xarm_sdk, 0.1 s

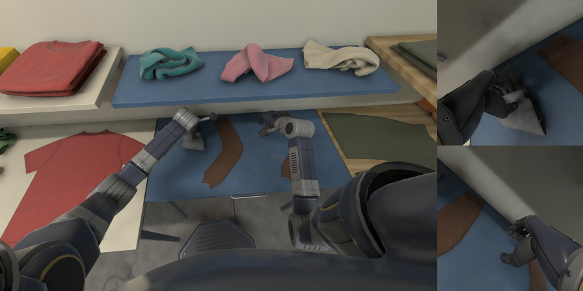R 519 -292 873, 20 2 -98, 98 7 20, 45, tips 15 17 125, 21 77 126, 4 77 125, -13 77 121, -28 79 109. L 564 30 834, -9 -1 -100, -99 -13 9, 23, tips 15 -29 124, 21 -66 125, 4 -68 125, -13 -67 122, -28 -69 110. Base. Head -10 58. Camera 101 -13 1463, 52 -9 -85, -17 -99 0
right.set_servo_cartesian([519.4, -292.2, 872.8, 168.2, -0.1, 94.1])
right.set_gripper_position(396)
right.move_thumb(14.7, 17.0, 124.5)
right.move_index(20.7, 77.0, 125.6)
right.move_middle(3.9, 76.6, 125.4)
right.move_ring(-12.5, 77.1, 121.2)
right.move_little(-27.7, 79.1, 109.2)
left.set_servo_cartesian([563.9, 30.0, 834.4, 174.6, 0.0, -82.6])
left.set_gripper_position(200)
left.move_thumb(14.8, -29.3, 124.2)
left.move_index(21.3, -66.3, 125.2)
left.move_middle(4.0, -67.5, 125.2)
left.move_ring(-12.8, -67.4, 122.4)
left.move_little(-28.3, -68.6, 109.9)
base.move(0.0, 0.0, 0.0)
head.move(-9.9, 58.1)

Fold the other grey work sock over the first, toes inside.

right.move_thumb(14.5, 17.1, 124.5)
right.move_index(20.7, 77.0, 125.5)
right.move_middle(3.9, 77.0, 125.3)
right.move_ring(-12.5, 77.2, 121.2)
right.move_little(-27.6, 79.2, 109.1)
left.set_servo_cartesian([568.0, 31.0, 834.9, 176.3, 0.1, -82.6])
left.set_gripper_position(350)
left.move_thumb(15.7, -16.7, 123.6)
left.move_index(20.8, -71.6, 125.2)
left.move_middle(4.1, -71.2, 125.5)
left.move_ring(-12.5, -71.3, 121.9)
left.move_little(-27.8, -71.8, 109.3)
